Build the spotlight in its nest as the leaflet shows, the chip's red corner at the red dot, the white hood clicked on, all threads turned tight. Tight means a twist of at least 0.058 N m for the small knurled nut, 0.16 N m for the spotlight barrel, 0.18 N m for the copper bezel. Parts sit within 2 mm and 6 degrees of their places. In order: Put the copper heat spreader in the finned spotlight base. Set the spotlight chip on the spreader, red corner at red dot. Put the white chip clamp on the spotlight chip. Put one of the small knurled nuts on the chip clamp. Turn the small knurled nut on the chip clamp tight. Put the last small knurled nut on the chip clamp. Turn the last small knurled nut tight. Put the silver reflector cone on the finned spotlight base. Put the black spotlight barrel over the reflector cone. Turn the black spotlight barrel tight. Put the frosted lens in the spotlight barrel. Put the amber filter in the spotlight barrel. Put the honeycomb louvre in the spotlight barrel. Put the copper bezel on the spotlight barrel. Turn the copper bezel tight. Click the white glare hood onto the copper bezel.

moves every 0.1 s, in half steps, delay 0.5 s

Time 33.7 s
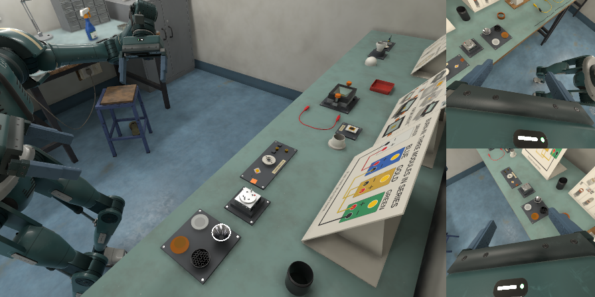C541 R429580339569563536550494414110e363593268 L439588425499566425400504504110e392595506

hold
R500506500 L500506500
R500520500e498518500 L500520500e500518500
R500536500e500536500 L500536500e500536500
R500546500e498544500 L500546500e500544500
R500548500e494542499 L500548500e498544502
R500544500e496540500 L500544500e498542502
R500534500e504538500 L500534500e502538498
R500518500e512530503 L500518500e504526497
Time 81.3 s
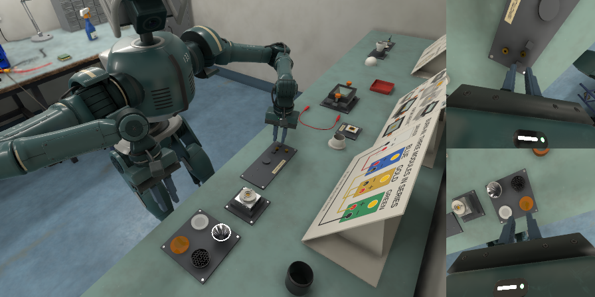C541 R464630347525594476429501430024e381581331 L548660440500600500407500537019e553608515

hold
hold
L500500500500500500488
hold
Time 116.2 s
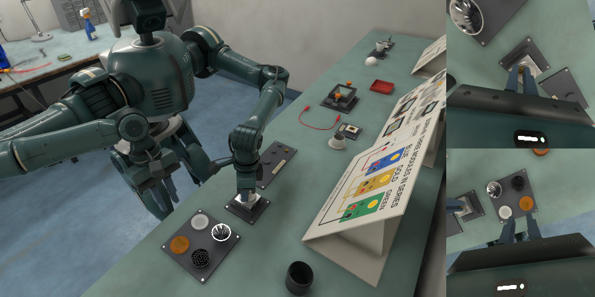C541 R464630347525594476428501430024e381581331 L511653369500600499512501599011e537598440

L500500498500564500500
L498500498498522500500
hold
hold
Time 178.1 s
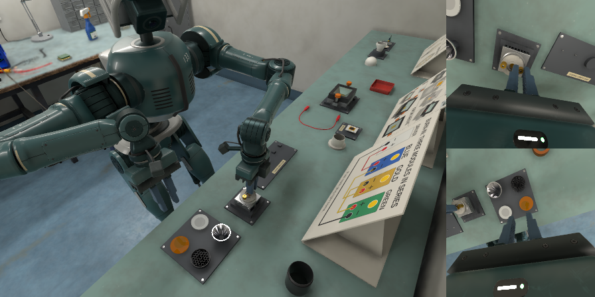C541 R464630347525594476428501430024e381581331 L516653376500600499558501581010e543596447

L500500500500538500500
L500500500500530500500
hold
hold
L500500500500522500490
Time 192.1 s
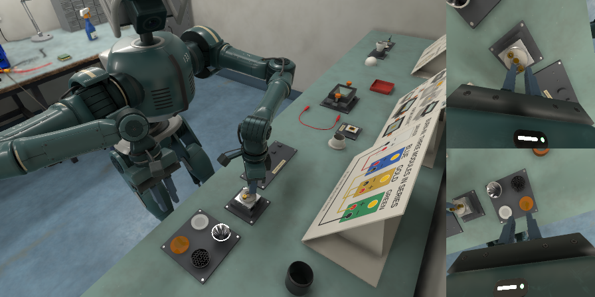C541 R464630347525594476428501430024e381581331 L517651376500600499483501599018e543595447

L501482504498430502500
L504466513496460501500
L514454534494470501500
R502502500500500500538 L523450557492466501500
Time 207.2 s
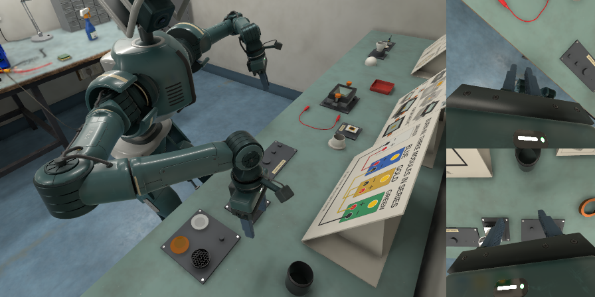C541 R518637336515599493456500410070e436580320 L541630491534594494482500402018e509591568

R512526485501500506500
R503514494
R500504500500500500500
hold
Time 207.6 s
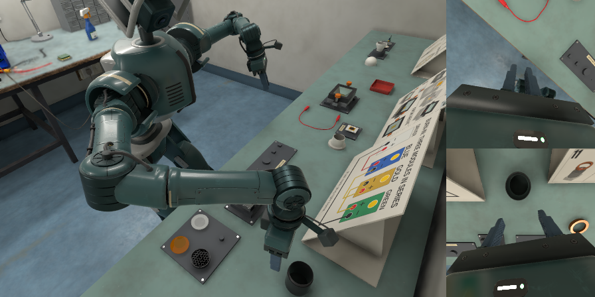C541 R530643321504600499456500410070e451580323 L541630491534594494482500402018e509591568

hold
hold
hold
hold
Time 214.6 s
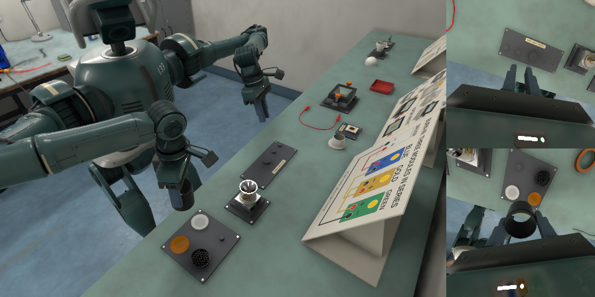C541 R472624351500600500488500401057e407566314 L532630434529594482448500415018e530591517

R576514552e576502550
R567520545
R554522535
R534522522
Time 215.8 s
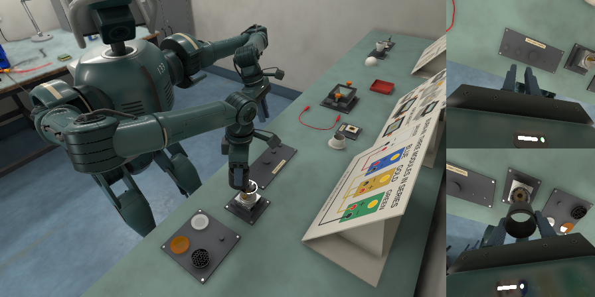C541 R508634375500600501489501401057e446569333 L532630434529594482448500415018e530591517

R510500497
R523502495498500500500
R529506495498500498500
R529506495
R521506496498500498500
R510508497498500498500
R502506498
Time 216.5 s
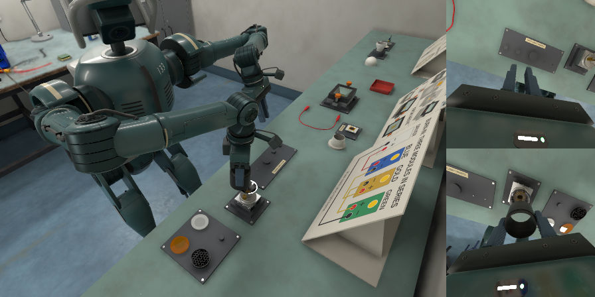C541 R509634374500600500489501401057e446570333 L532630434529594482448500415018e530591517

hold
hold
hold
hold
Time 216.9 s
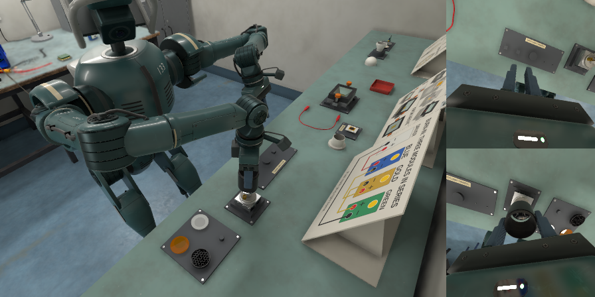C541 R514636373502600499489499401057e449571336 L532630434529594482448500415018e530591517

R502502500
hold
R500504502
hold
R500504500
R500506500
R500500500
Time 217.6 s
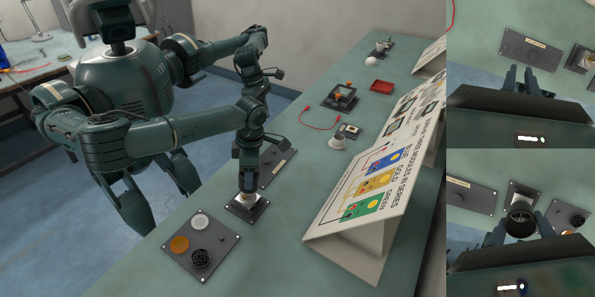C541 R514637373502600499489499401057e449572336 L532630434529594482448500415018e530591517

hold
hold
hold
hold
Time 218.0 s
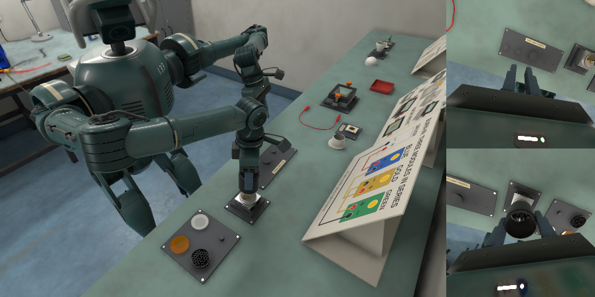C541 R514637373502600499489499401057e449572336 L532630434529594482448500415018e530591517

hold
hold
R502500502
R502502502
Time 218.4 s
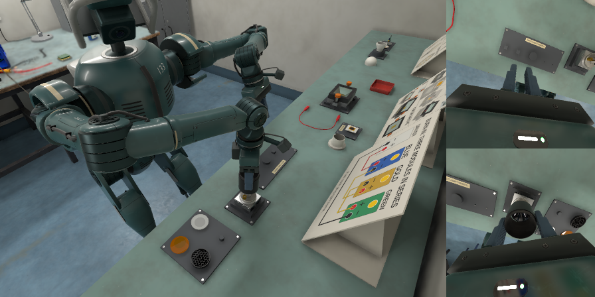C541 R514637373502600499489499401057e449572336 L532630434529594482448500415018e530591517

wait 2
R500498500
R500494500
hold
R500498498
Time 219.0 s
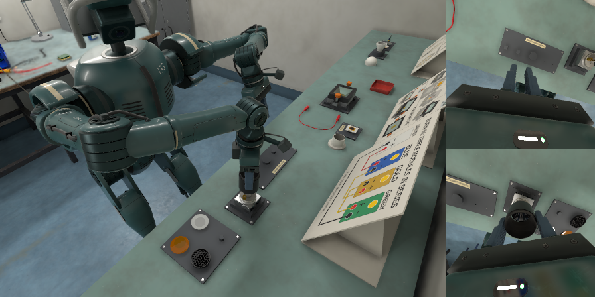C541 R515637373502600499489499401057e449572336 L532630434529594482448500415018e530591517

hold
hold
hold
hold
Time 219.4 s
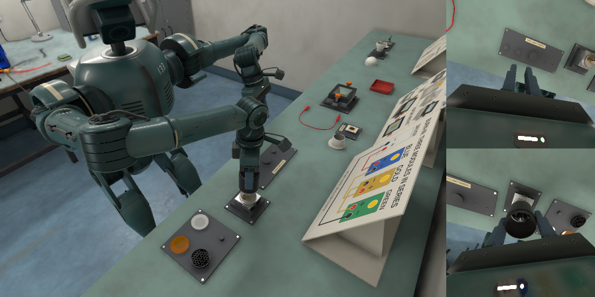C541 R515637373502600499489499401057e449572336 L532630434529594482448500415018e530591517

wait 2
R498500500
R498502500
R500504500
hold
R500502500
R500506500
R500510500
R500510500
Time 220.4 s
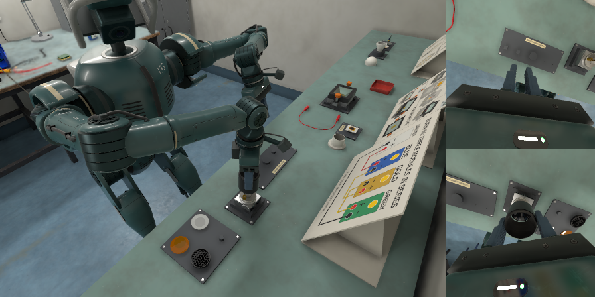C541 R514637373502600499489499401057e449572336 L532630434529594482448500415018e530591517

R500510500
R500510500
R500512500
R500512500
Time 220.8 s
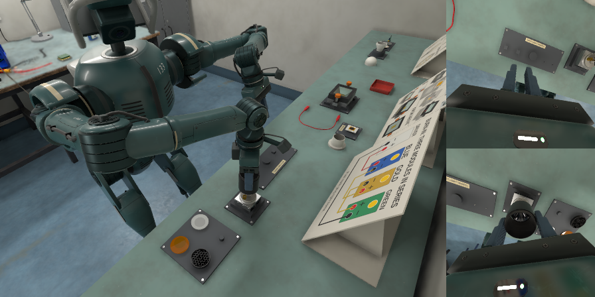C541 R514638373502600499489499401057e449572336 L532630434529594482448500415018e530591517

R500510500
R500510500
R500512500
R500512500
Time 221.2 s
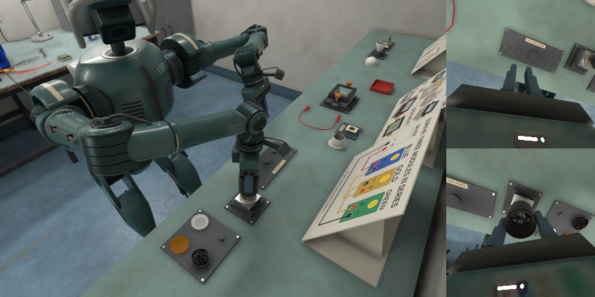C541 R515640373502600499489499401057e450573336 L532630434529594482448500415018e530591517

R500510502
R500510502
R500510500
R500510500
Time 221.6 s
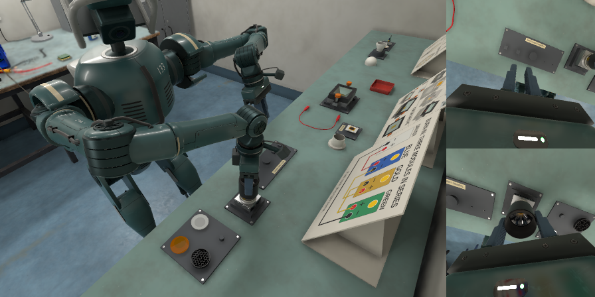C541 R515643373502600499489499401057e450575336 L532630434529594482448500415018e530591517

R500510500
R500510500
R500510500
R500508500
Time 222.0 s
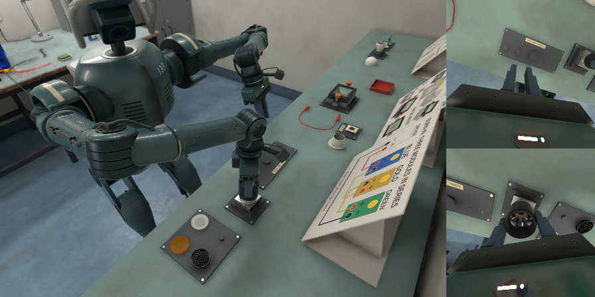C541 R515645373502600499489499401057e450576336 L532630434529594482448500415018e530591517

R500504500
R500500500
hold
hold
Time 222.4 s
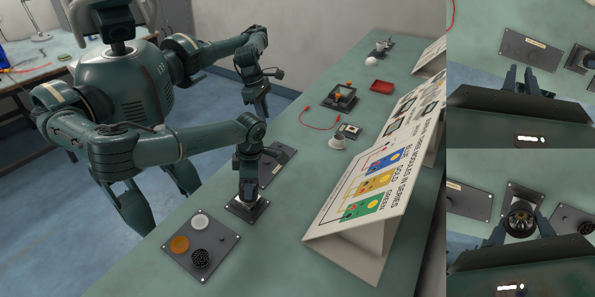C541 R515648373502600499489499401057e451577336 L532630434529594482448500415018e530591517

hold
hold
hold
R500500500500538500500
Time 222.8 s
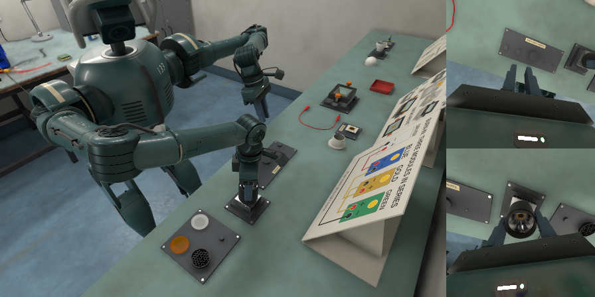C541 R515649373502600499489499401057e451578336 L532630434529594482448500415018e530591517

R500500500502578498500
R500500500502592500500
R500500500502592500500
R500500500502594500500
R500500500502594498500
R500500500502594498500
R500500500504592499500
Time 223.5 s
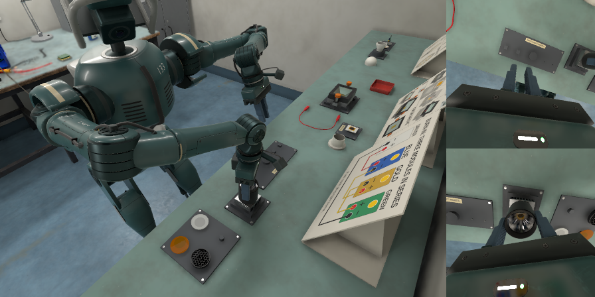C541 R514649373503600499461500408057e451577336 L532630434529594482448500415018e530591517

R500500500504592499500e499482506
R500500500502588498500
R500500500500554498500
R500500500500518500500
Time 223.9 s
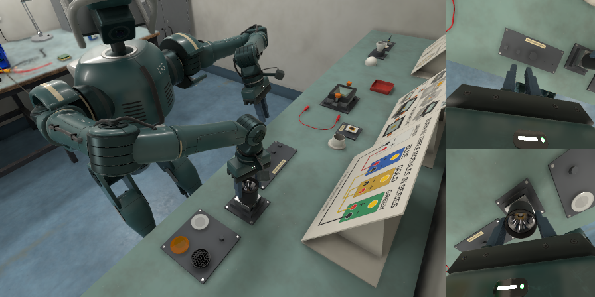C541 R514649373502600499411501455057e451575337 L532630434529594482448500415018e530591517

hold
hold
R500500500500454498510
R500500500498408500507
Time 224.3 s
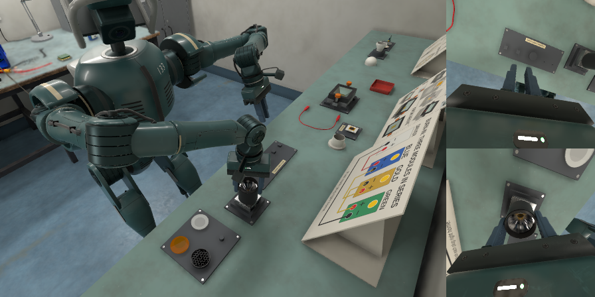C541 R514649373502600500403502522057e451571338 L532630434529594482448500415018e530591517

R500502500498392500500
R502502500498392500500
R500500500498392500500
R500500500498392500500
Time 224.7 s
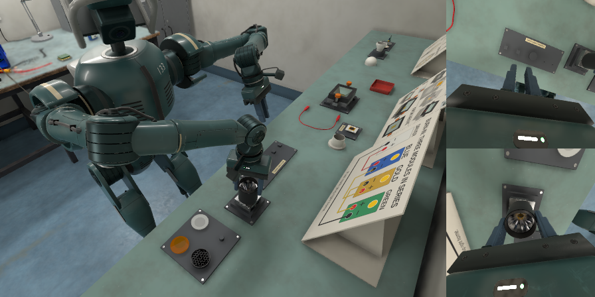C541 R514649373502600500405502530057e451571338 L532630434529594482448500415018e530591517

R500500500498392500500
R500500500498392500500
R500500502498392502500
R500500500498392502500
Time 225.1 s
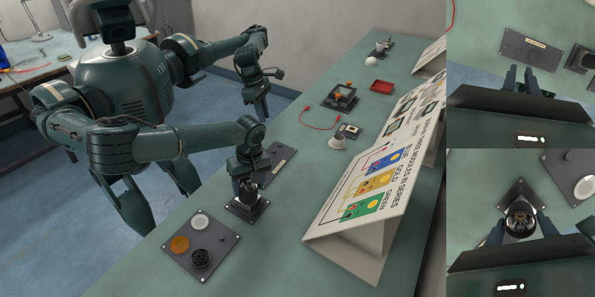C541 R514649373502600499410502457064e451575337 L532630434529594482448500415018e530591517

R500500500498390500500e500506498
R500500500498390500500
R500500500498392500500
R500500500498394500500
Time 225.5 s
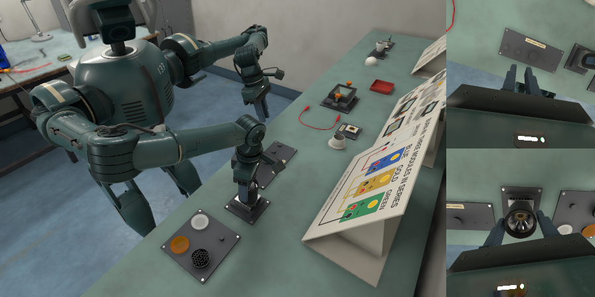C541 R514649373502600499470500405064e450578335 L532630434529594482448500415018e530591517

R500500500498392500500
R500500500498390502500
R500500500498392502500
R502500500498392500500e500500500
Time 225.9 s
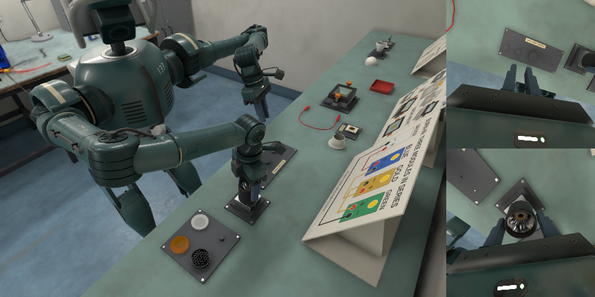C541 R514649373502600499551498414064e450580335 L532630434529594482448500415018e530591517

R502502500498392500500
R500500502498392500500
R500500502498392500500
R500500500498392502500
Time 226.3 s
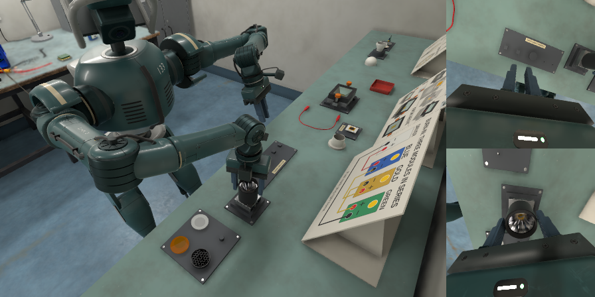C541 R514649373503600499598497478064e450582334 L532630434529594482448500415018e530591517

R500500500498392502500
R500500500498406500490
R500500500500482500500
R500500500500566500500
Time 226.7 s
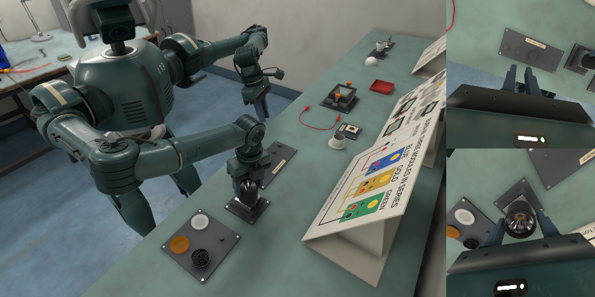C541 R514649373503600499582498557064e450583334 L532630434529594482448500415018e530590517

R500500500502604500500
R500500500502610498500e500486502
R500502502502610498497
R502502502504608499497
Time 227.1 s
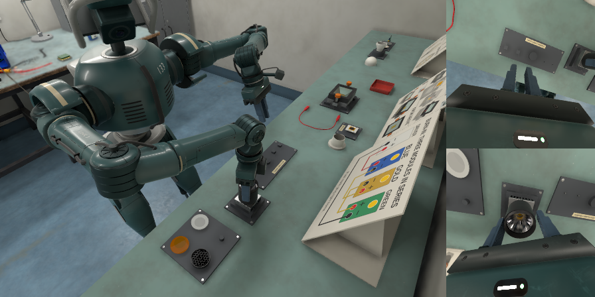C541 R514649373503600500519500598063e450585333 L532630434529594482448500415018e530590517

R502502502504608499500
R502502500504610499500
R502502500502610496500
R502502500502610496500
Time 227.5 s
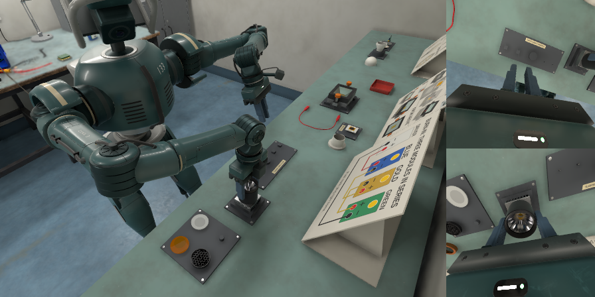C541 R514649373503600499574499568057e450584334 L532630434529594482448500415018e530591517

R500500500502610498500
R500500500502610498506e500488502
R500500500500608498500
R500500500502608500500
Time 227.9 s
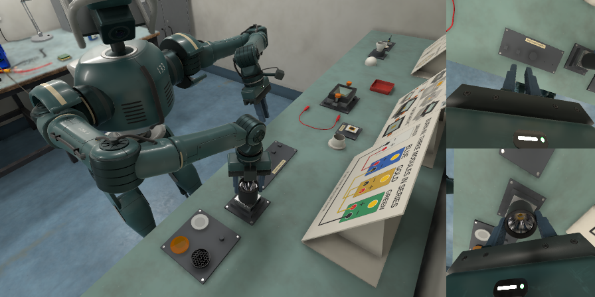C541 R514649373502600499600498492058e450582334 L532630434529594482448500415018e530591517

R500500500502610500500
R500500500502610498500
R500500500502610498500e501482506
R500500500502610500500
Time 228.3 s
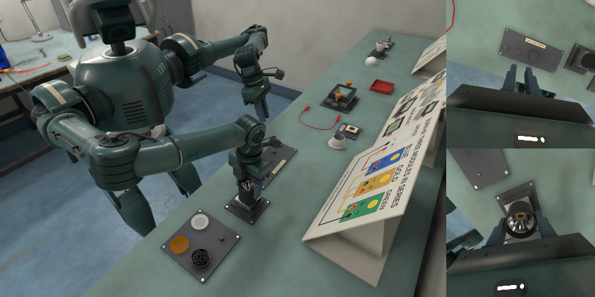C541 R514649373502600499561498420058e450581334 L532630434529594482448500415018e530591517

R500500500502608500500
R500500500502608498500
R500500500502610498500
R502500502504610499500
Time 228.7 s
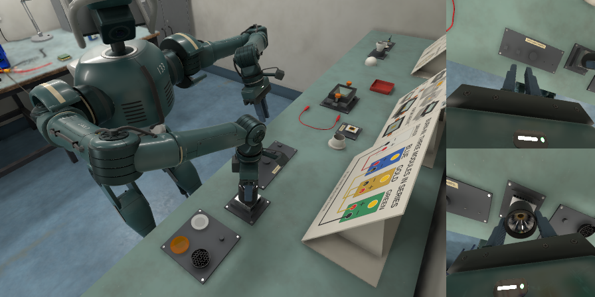C541 R514649373502600499482499402057e451579335 L532630434529594482448500415018e530591517

R502500502504610499500
R502500502502602498500
R502500500502564498500
hold
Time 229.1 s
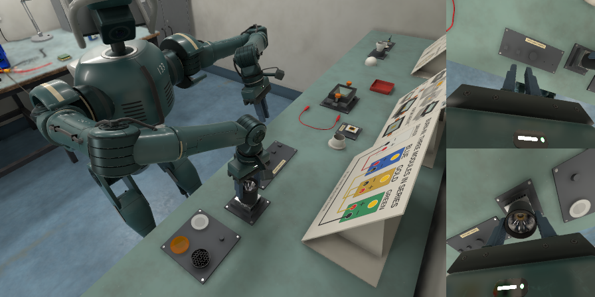C541 R514649373502600499416501446057e451575337 L532630434529594482448500415018e530591517

hold
hold
R502500500498454498510
R500500500498408498507
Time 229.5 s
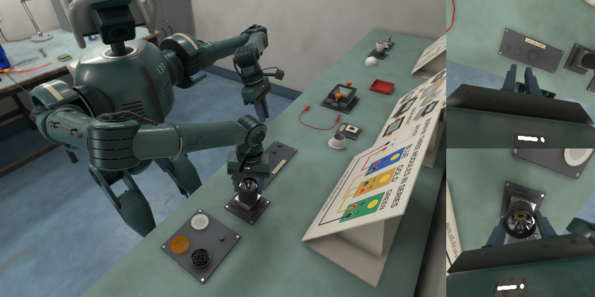C541 R514649373501600499403501525057e451572338 L532630434529594482448500415018e530591517

R500500500498392500500
R500500500498390500500
R500500500498390500500
R498500500498392500500e499508496
